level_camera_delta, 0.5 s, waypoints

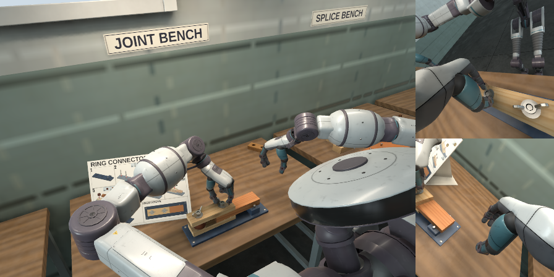R 250 664 936, 0 100 0, -67 0 74, 60, tips 22 17 154, 34 98 155, 9 98 155. L 12 722 801, 3 100 2, -94 2 33, 14, tips 28 -34 153, 23 -83 155, 9 -54 84. Base. Camera 1702, -3 48 88, 100 7 0

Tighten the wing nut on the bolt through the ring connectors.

R499499500501500501501t500500500i500500500m500500500 L501455497500476500532t493522500i499480500m500500508 B500500499
